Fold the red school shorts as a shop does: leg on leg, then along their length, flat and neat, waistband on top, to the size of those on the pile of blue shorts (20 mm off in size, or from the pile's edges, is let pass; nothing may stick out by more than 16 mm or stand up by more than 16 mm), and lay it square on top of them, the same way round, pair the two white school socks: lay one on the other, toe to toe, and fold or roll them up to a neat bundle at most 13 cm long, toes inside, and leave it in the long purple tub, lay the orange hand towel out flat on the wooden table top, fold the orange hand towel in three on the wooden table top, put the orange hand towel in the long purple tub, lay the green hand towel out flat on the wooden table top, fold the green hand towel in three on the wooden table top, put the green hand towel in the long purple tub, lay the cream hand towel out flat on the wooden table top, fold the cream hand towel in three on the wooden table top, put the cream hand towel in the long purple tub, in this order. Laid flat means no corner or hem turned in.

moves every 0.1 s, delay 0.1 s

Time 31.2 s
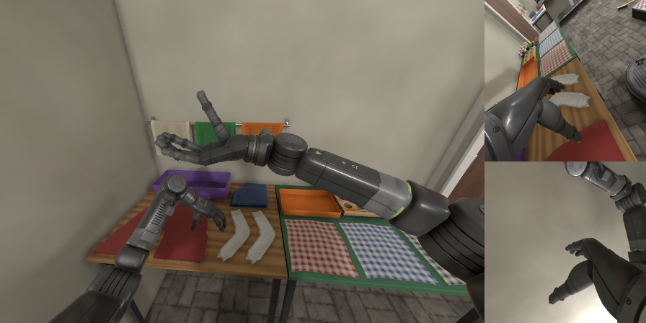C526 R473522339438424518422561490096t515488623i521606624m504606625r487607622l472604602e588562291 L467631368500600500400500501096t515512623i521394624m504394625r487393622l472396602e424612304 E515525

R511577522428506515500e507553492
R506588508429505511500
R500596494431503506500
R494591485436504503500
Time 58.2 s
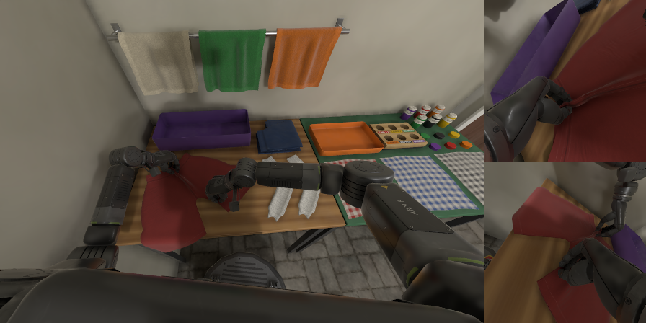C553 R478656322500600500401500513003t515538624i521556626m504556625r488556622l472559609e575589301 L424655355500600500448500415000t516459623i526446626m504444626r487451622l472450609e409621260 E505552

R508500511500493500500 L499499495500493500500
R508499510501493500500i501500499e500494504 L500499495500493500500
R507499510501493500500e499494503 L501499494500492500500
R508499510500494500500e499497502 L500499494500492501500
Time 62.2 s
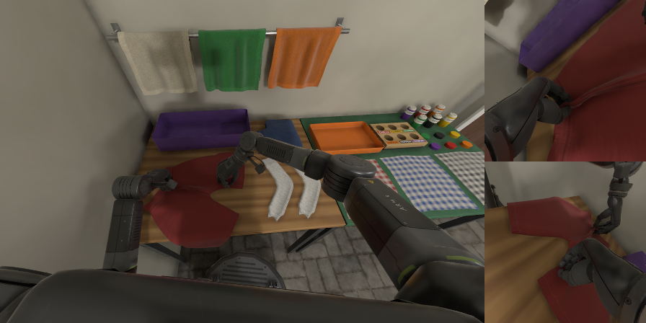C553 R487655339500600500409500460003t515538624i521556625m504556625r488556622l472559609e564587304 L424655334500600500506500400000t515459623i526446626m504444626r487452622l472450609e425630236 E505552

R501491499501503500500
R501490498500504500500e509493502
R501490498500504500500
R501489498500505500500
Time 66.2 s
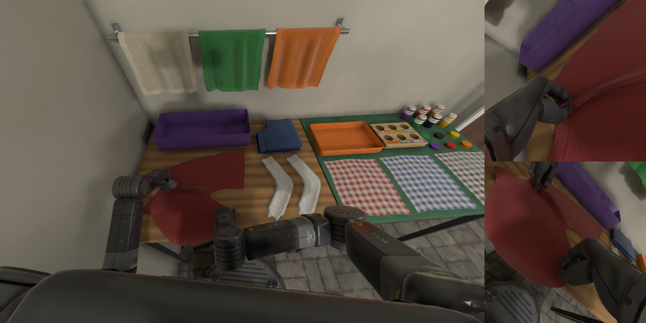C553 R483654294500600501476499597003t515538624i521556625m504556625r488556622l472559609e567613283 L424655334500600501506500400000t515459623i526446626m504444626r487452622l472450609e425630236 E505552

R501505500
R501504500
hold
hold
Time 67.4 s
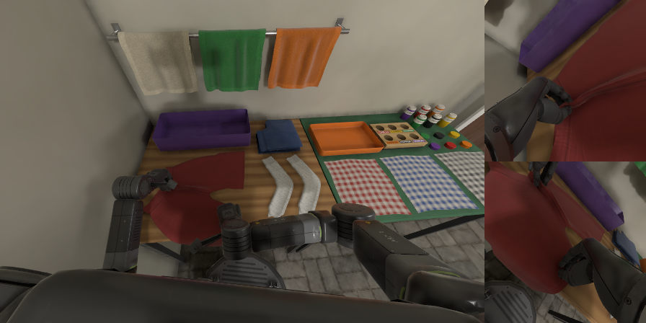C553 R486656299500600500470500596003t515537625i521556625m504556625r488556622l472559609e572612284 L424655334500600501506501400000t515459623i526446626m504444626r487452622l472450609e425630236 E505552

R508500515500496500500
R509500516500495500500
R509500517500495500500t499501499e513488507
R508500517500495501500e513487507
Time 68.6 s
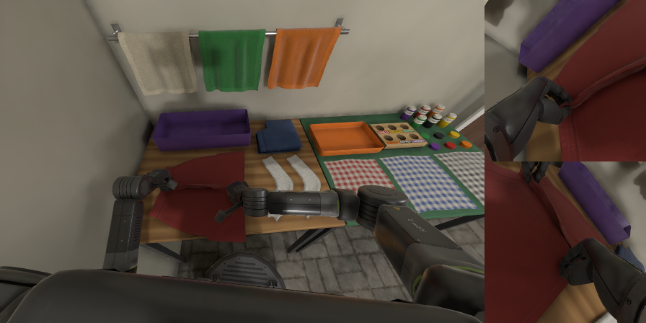C553 R494656319500600500451500587000t515543623i521553624m504553624r488551622l472553609e585600290 L424655334500600500506500400000t515459623i526446626m504444626r487452622l472450609e425630236 E505552

R503500514500496501500t500499501e503491506
R503500513501496500500t500498501i500501500
R503499512501497500500
R502499510500497500500l500499500
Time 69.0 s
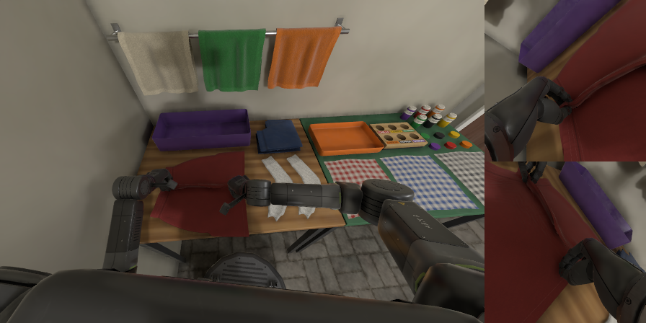C553 R495656325500600500446500584000t515541624i521554625m504553625r488550622l473552609e586596292 L424655334500600500506500400000t515459623i526446626m504444626r487452622l472450609e425630236 E505552

R502500509t500499500
R501500505500499500500
Rt500499500
Ri500500501
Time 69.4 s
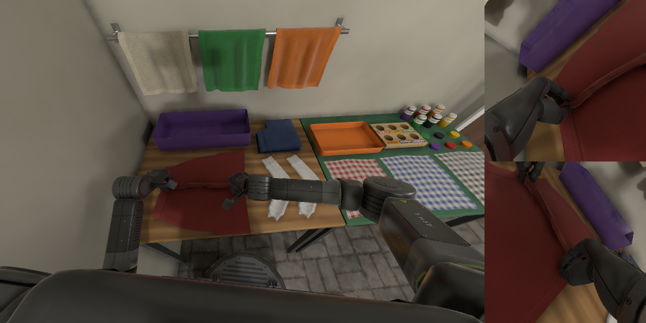C553 R495656328500600500444500583000t515540624i521554625m504553625r488550622l472551609e586595293 L424655334500600500506500400000t515459623i526446626m504444626r487452622l472450609e425630236 E505552

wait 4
R500501500
hold
Rt500499500
hold
hold
R501497500t500497501i500504501m500503501r500502500l499503500 Lt504473487i494516493m500509496r500498501l500498501
R501493500t500488501i500513501m500513501r500509501l498512502 Lt501494497i496502498m500496499r500491501l497488502
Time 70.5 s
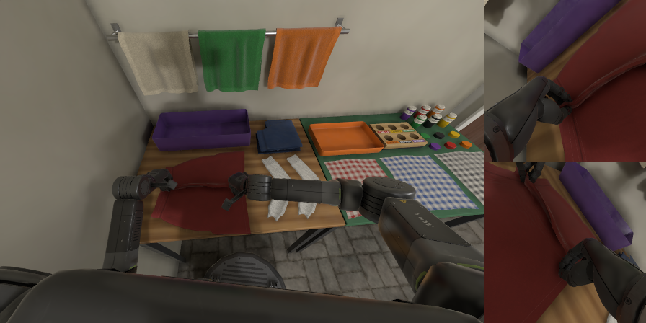C553 R495656328500600500444500583000t515539624i521554625m504554625r488550622l472552609e586595293 L424655334500600500506500400000t515459623i525446626m504444626r487451622l472450609e425630236 E505552

R501489499t500479501i500518500m500522501r499526501l498522501 Lt500519501i497483500m500482499r498474501l499476501
R501487498t500478500i500518499m500517499r500529501l500523500 Lt501528502i499480500m500478500r499472500l500475500
R501486497i500515500m500514500r500520499 Lt501530501i498479500m500481500r501480499
R501487497m500507500l501510499 L501498500t500515500i499487499m500491500r502491499l501490499
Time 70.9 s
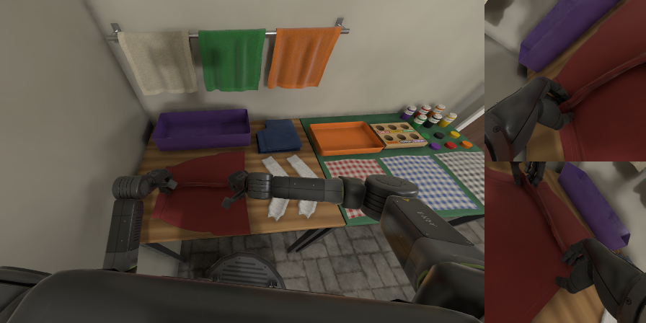C553 R495651327500600500444500583043t515516624i521574625m504575625r487578623l471576610e587593294 L424655334500600500506500400043t515483625i522426626m504423626r486424622l471424610e425630236 E505552

R501490496i500505500l501506499 L501494500t500504500r501497499l502494499
R502493496l501504499 L501490500t500499500i500498500
R502495494500501500500 L500486500t500498500
R503498492500503500500 L500484499
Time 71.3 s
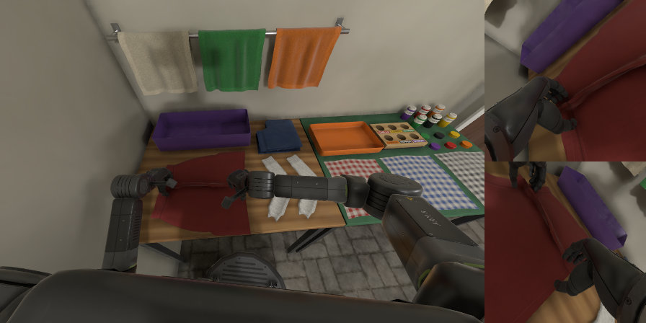C553 R496648326500600500444500583050t515514624i521579625m504579626r487580622l472582609e588592294 L424653334500600500506500400051t515487625i521420625m504420625r487421621l473418609e425630237 E505552

R503499488500505500500e501503497 L500483498
R504500485500507500500e500505496 L500484498
R505500483500510500500 L499487498
R505500481500512500500 L499493496
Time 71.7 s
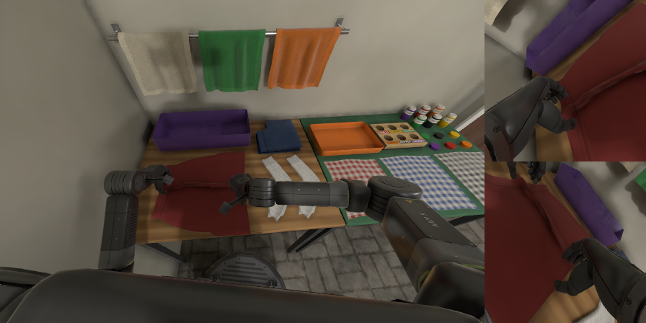C553 R497648321500600500451500587050t515514624i521579625m504579626r487580622l472582609e588594293 L424646334500600500506500400050t515486624i521420625m504420625r487421621l473418609e423630238 E505552

R505499480500513500500 L498497491
R505499479500513500500 L497498485
R505500480500513500500 L496499480
R505500481500512500500 L496499477
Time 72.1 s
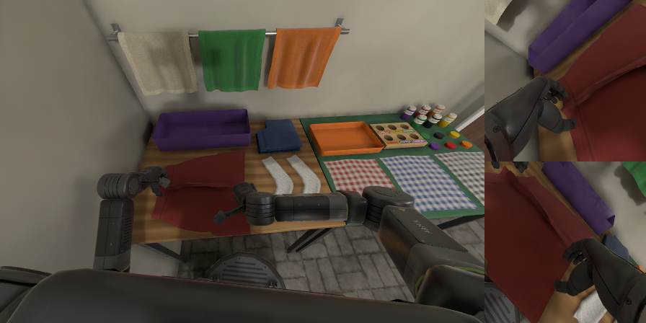C553 R499648311500600501470499596050t515514624i521579625m504579626r487580622l472582609e586601288 L422645328500600501506501400050t515486624i521420625m504420625r487421621l473418609e422629233 E505552

R505500482499511500500e493510495 L495500476
R504499483499510500500 L495500477
R504500486500509500500 L496500481
R503500488500507500500 L498500486
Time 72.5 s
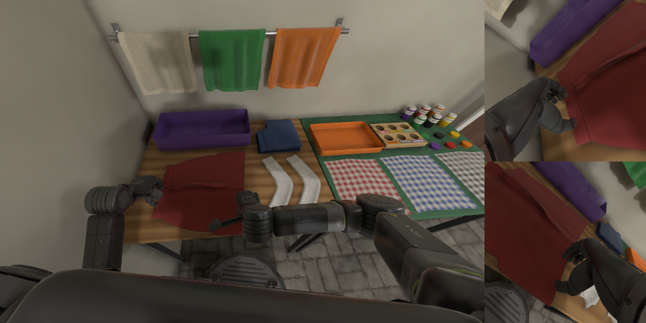C553 R501648305499600500485500599050t515514624i521579625m504579626r487580622l472582609e584605286 L420645319500600501506501400050t515486624i521421625m504420625r487421621l473418609e422627224 E505552

R503503491500505499500 L499504490
R502505493500504500500 L499508493
R502508494500503500500 L499511496
R502509495 L500513496
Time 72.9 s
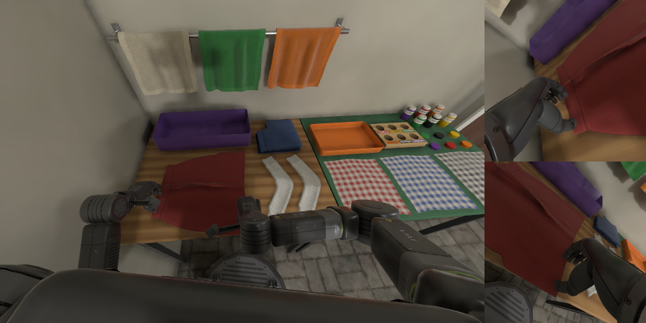C553 R501649301500600501491499600050t515514624i521579625m504579626r487580622l472582609e583607284 L419647316500600501506501400050t515486624i521421625m504420625r487421621l473418609e422627220 E505552

R502509496499501500500 L500512498
R502507497500502500500 L500511498e498497494
Le496497496
R501501500 L501502500
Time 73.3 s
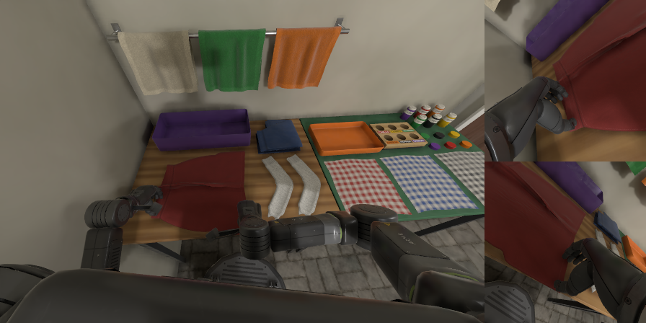C553 R502653300500600500493500600050t515514624i521579625m504579626r487580622l472582609e583609282 L419652314500600500506500400050t515486624i521421625m504420625r487421621l473418609e423626216 E505552

R501500501
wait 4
R501499501 L501499502
hold
hold
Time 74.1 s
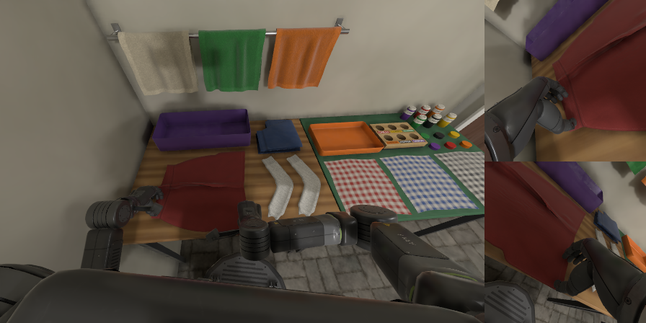C553 R502653300500600501493499600050t515514624i521579625m504579626r487580622l472582609e583610282 L419653315500600501506501400050t515486624i521421625m504420625r487421621l473418609e423626216 E505552

hold
R501502501 L500501501
R501504501 L500503501
R501505501 L501505501
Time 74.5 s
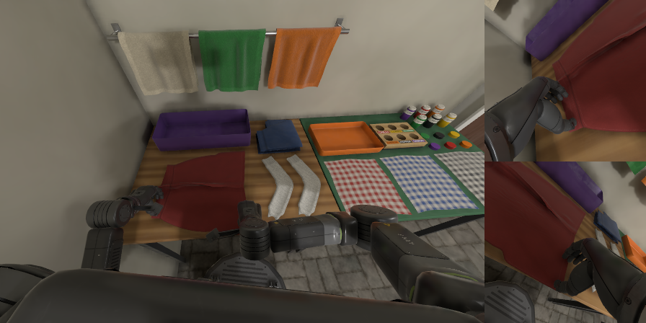C553 R502654300500600500493500600050t515514624i521579625m504579626r487580622l472582609e583610281 L419653315500600500506500400050t515486624i521421625m504420625r487421621l473418609e422626216 E505552

R500505501 L501506500
R500506501 L501505500
R501505500 L501504501
L501503501
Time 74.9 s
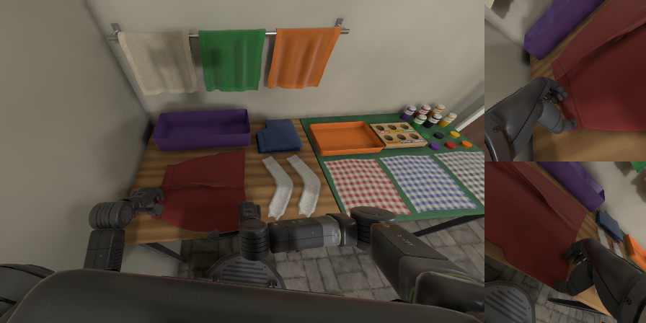C553 R502656300500600501493499600050t515514624i521579625m504579625r487580622l472582609e583610281 L419655315500600501506501400050t515486624i521420625m504420625r487421621l473418609e423626215 E505552

R501501500 Lm500501500
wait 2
Rt500506500i500495500m500495500r500495500l500494500 Lt500495500i500505500m500505500r500505500l500504500
hold
Ri500495500m500495500r500495500l500494500 L500501500i500505500m500505500r500505500l500504500
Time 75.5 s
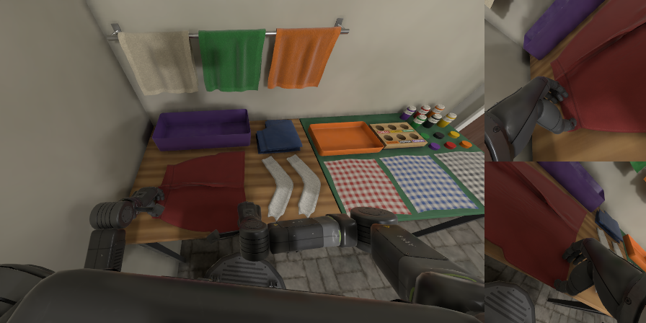C552 R502656300500600501493499600044t515517624i521576625m504576625r487576622l472577609e583610281 L419655315500600501506501400045t515484624i521424625m504424625r487424621l473421609e423626216 E505552

Rt500504500i500495500m500495500r500495500l500494500 Lt500495500i500505500m500505500r500505500l500504500
Rt500504500i500495500m500495500r500495500l500494500 Li500505500m500505500r500505500l500504500
Ri500495500m500495500r500495500l500495500 L501501501t500496500i500505500m500505500r500505500l500504500
Rt500504500i500495500m500495500r500495500l500495500 Lt500495500i500505500m500505500r500505500l500504500
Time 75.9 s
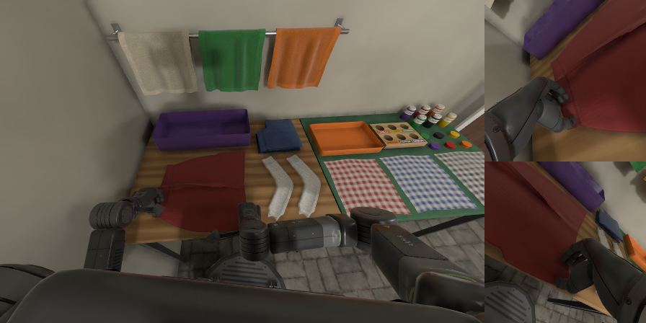C552 R502656300500600501493499600036t515521624i521572625m504571625r487571622l472571609e583610281 L419655315500600501506501400038t515481625i521428626m504429625r487429621l473425609e423626216 E505552

Rt500504500i500495500m500495500r500495500l500495500 Lt500495500i500506500m500505500r500505500l500504500
Rt500504500i500495500m500495500r500495500l501495500 Lt500494500i500506500m500505500r500505500l500504500
Rt500505500i500494500m500495500r500495500l501495500 Lt500494500i500506500m500505500r500505500l500505500
Rt499505500i500494500m500495500r500495500l500495500 Lt500494500i500506500m500505500r500505500l500505500
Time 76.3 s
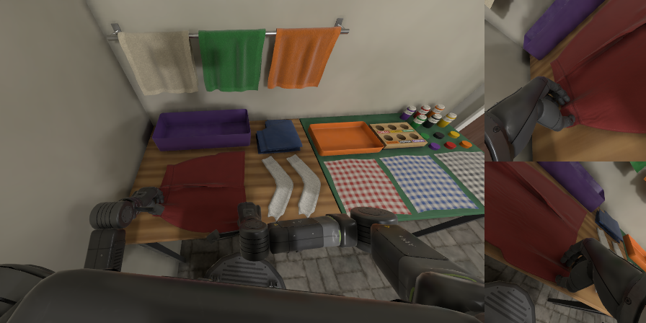C552 R502656300500600501493499600025t516525625i521566626m504565625r487564622l473565609e583610281 L419655315500600501506501400026t515476625i521435626m504435625r487436622l473431609e423626216 E505552

Rt499505500i500494500m500495500r500495500l500495500 Lt500494500i500506500m500505500r500505500l500505500
Rt499505500i500494500m500495500r500495500l500495500 Lt500493500i500507500m500505500r500505500l500505500
Rt500505500i500493500m500495500r500494500l500495500 Lt500493499i500507499m500505500r500505500l500505500
Rt500505500i500493499m500495500r500494500l500495500 Lt500493499i500507499m500505500r500505500l500505500
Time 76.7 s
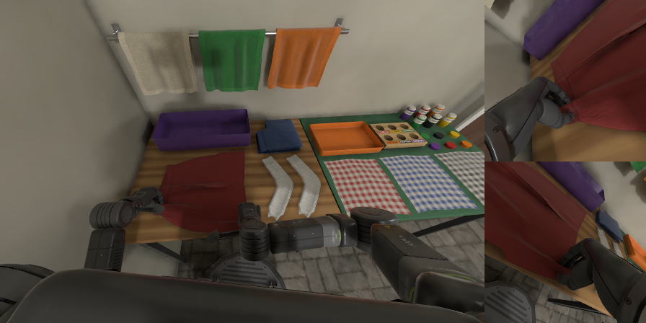C552 R502656300500600501493499600013t515531625i521559626m504559625r487558622l472558609e583610281 L419655315500600501506501400013t515470625i521442626m504441625r487442622l472437609e423626216 E505552

Rt500505500i500493499m500495500r500494500l500495500 Lt500493499i500507499m500505500r500505500l500505500
Rt500505500i500493499m500495500r500494500l500495500 Lm500505500r500505500l500506500
Rt500506500m500495500r500494500l500495500 Lt500494500i500505500m500505500r500505500l500506500
Rt499506499i500494499m500495500r500495500l500495500 Lt499498500i500505499m500505500r500505500l500506500
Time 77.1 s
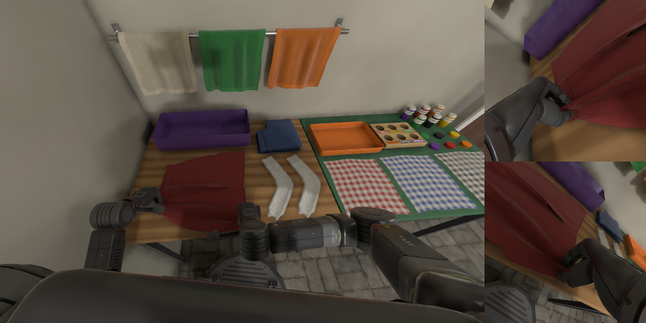C552 R502656300500600501493499600003t516535625i521553626m504554625r487550622l472552609e583610281 L419655315500600501506501400005t516467625i521447626m504447626r487448622l472444609e423626216 E505552

Rt499507499i500494499m500495500 Li500506498m500506499r500505500l500506500
Rt499503499m500494499 L500502500499499500500m500506499l500505500
Rt500511497i499495498m500497498 Lt501482495i499508497m500503498
Rt502525491i498488495m501493496 Lt503469488i498514494m501506496
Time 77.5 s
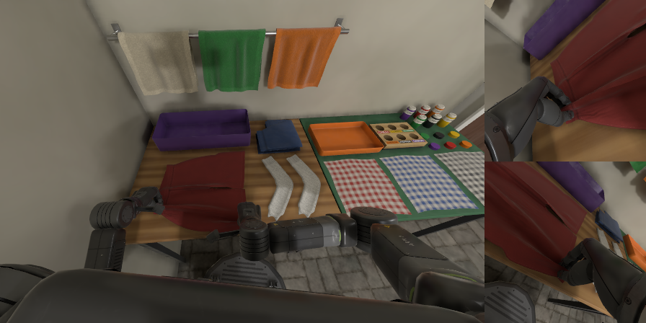C552 R502655300500600501493499600001t515535626i522551626m504551626r487547622l472549609e583610281 L419655315500600500507500400003t515468625i521450625m504450626r487453622l472450610e423626216 E505552

Rt504537483i497482491m501491494 Lt504459481i497519491m501508494
Rt504539480i497479490m501489494
hold
Li497521490m501509495
Lm501510495
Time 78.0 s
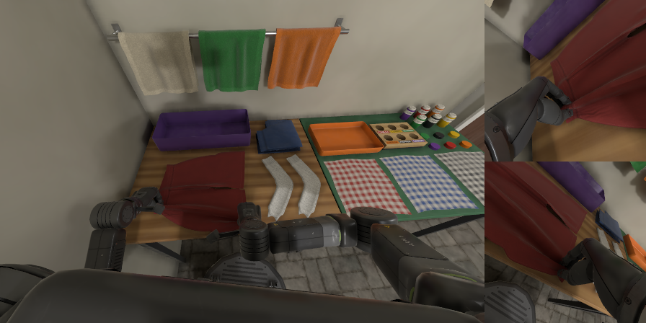C552 R502655300500600501493499600000t516537625i522552626m504551626r487547622l472549609e583610281 L419655315500600500507500400001t516465625i522449626m505449625r487453622l472451610e423626216 E505552

Lm500510495
hold
hold
hold
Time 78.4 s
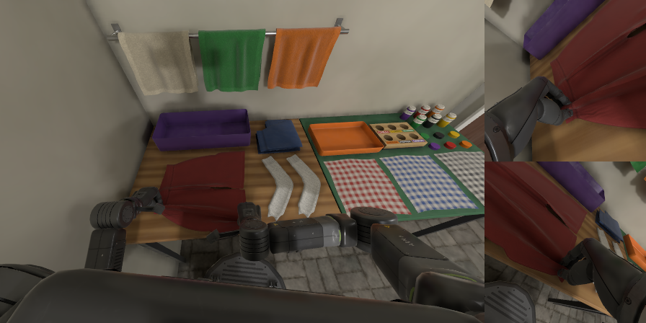C552 R501655300499600501493499600000t516537625i522552626m504551626r487547622l472549609e583610281 L419655315500600500507500400001t515465625i521449626m503450625r487453622l472451610e423626216 E505552

Lt505462481i498522490
hold
hold
Lt505461481
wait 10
R501497501e499497504 L499499501
R500492501 L499497501
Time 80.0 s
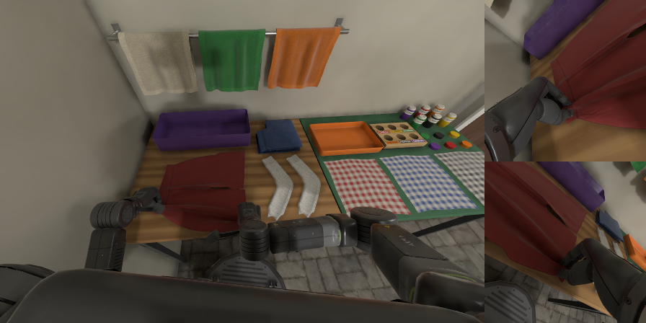C552 R501655300499600501493499600000t516537625i522552626m504551626r487547622l472549609e583610281 L419655315500600500507500400001t515466625i521450626m503450625r487453622l472451610e423626216 E505552

R500488501 L499495501
R500485501 L500493500
R500483501t504537481 L501492500
R499482501 L501492501
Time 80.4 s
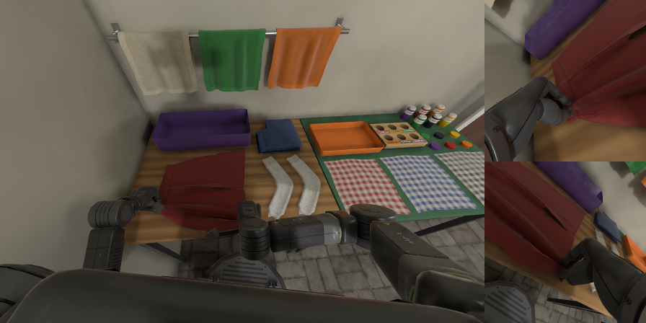C553 R501651300500600501493499600000t516538625i522553626m504551626r487547622l472549609e582609282 L419654315500600500507500400000t515466625i521450626m503451625r487453622l472451610e423626216 E505552

R499481501 L500491502
R499479502 L500490502
R500479502e495493509 L501490501
R500478502e495492510 L501491501
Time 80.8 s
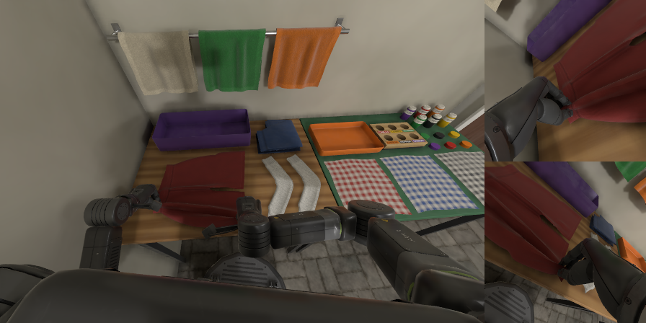C553 R501642300500600501493499600000t516538625i522553626m504551626r487547622l472549609e580607285 L419650315500600500507500400000t515465625i521450626m503451625r487453622l472451610e422626218 E505552

R500478502 L501491502
R500478503 L500490502
R500477506 L500490504
R500476509 L501490505
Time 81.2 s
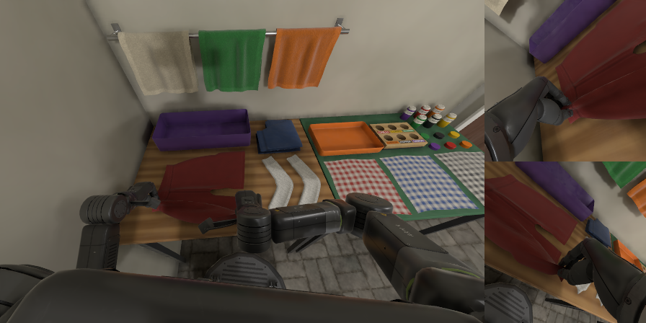C553 R500634301500600501493499600000t516538625i522553626m504551626r487547622l472549609e578604289 L419646316500600500507500400000t515465625i521450626m503451625r487453622l472451610e420626220 E505552

R500477512 L501491507
R500477516 L501491509
R500479518e498486512 L500491510
R500482519 L500492510
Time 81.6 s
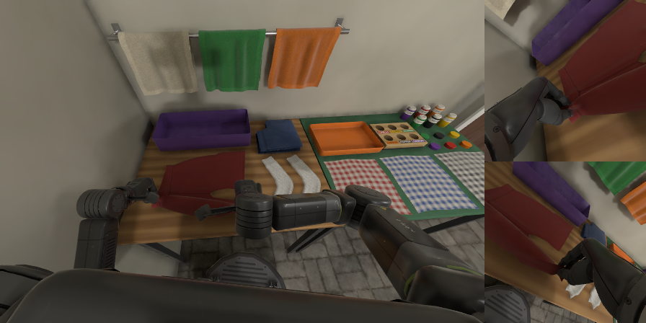C553 R500624306500600500493500600000t516538625i522553626m504551626r487547622l472549609e576600293 L419643319500600500507500400000t515465625i521450626m503451625r487453622l472451610e419627225 E505552

R500486520 L501494510
R500489519 L501496509
R500491519 L501496508
R500491519 L500496508
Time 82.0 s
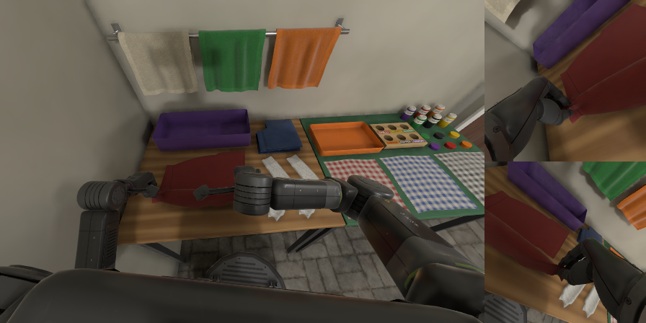C553 R500619313500600500494500600000t516538625i522553626m504551626r487547622l472549609e576597295 L419641322500600500507500400000t515465625i521450626m503451625r487453622l472451610e418627229 E505552

R501493519 L500496508
R501494518 L501497508
R501496517500500500500 L501498507
R501497516 L501498506
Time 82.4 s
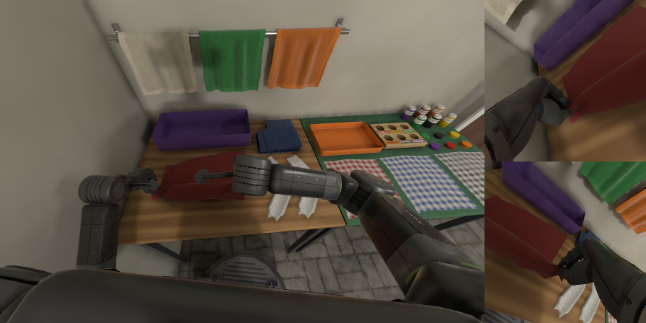C553 R499617321500600500494500600000t516538625i522553626m504551626r487547622l472549609e576595297 L419640325500600500507500400000t515465625i521450626m503451625r487453622l472451610e417627232 E505552

R501498514 L501499505
R501498512 L501499505
R501498508
hold
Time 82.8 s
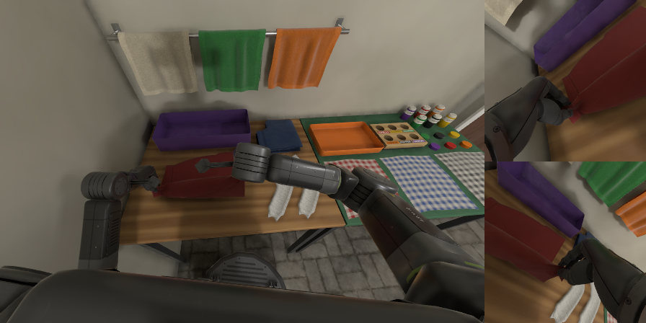C553 R499616327500600500493500600000t516538625i522553626m504551626r487547622l472549609e576593298 L419640327500600500507500400000t515465625i521450626m503451625r487453622l472451610e417627235 E505552

hold
hold
hold
hold
R502500499
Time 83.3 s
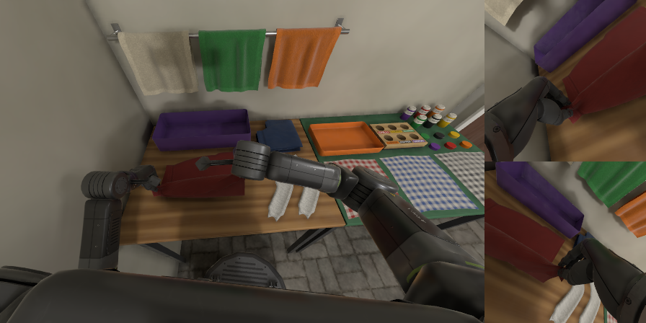C553 R499616327500600500493500600000t516538625i522553626m504551625r487547622l472549609e576593298 L419640328500600500507500400000t515465625i521450626m503451625r487453622l472451610e417627235 E505552

hold
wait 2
R501501503 L500499501
R501503507e503497501 L500500503
R502506510 L501500504
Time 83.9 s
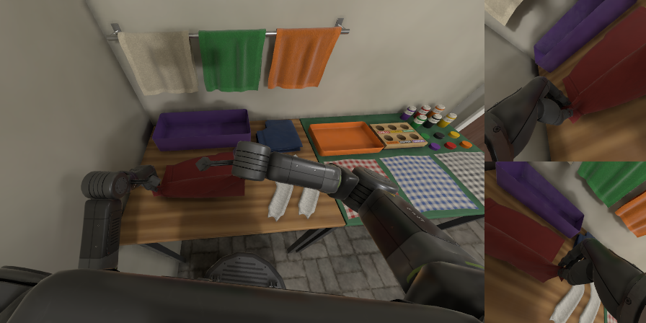C553 R499616328500600500493500600000t516538625i522553626m504551625r487547622l472549609e576593298 L419640328500600500507500400000t515465625i521450626m503451625r487453622l472451610e417627235 E505552

R502506512 L501501505
R502508513 L501501506
R502508514 L501502506
R502509515 L501502507
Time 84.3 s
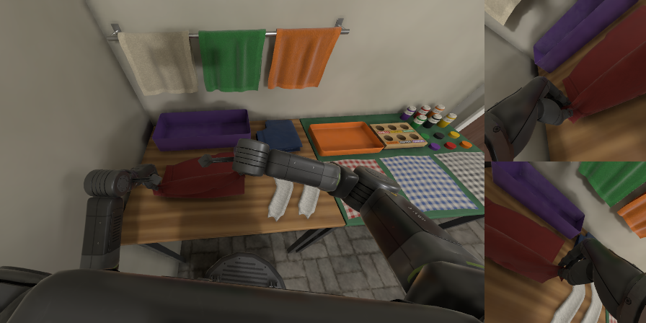C553 R499620333500600500493500600000t516538625i522553626m504551626r487547622l472549609e577593298 L419641330500600500507500400000t515465625i521450626m503451625r487453622l472451610e417628237 E505552

R501510516 L501502507
R501512517 L501502507
R501512517 L501503507
R502513518 L500504508
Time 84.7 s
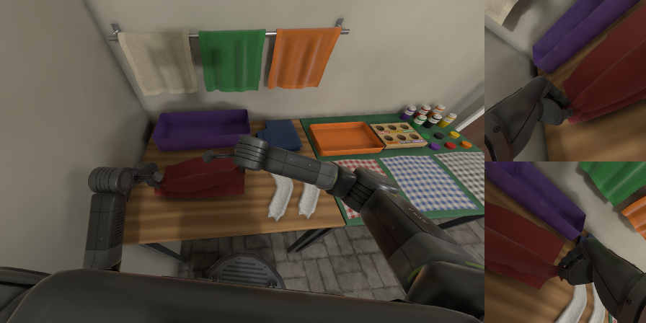C553 R500624339500600500493500600000t516538625i522553626m504551626r487547622l472549609e577593298 L419642333500600500507500400000t515465625i521450626m503451625r487453622l472451610e417628239 E505552

R501514518 L500504508
R501515518 L501504508
R501515518 L501504508
R501515518e498500502 L501504508
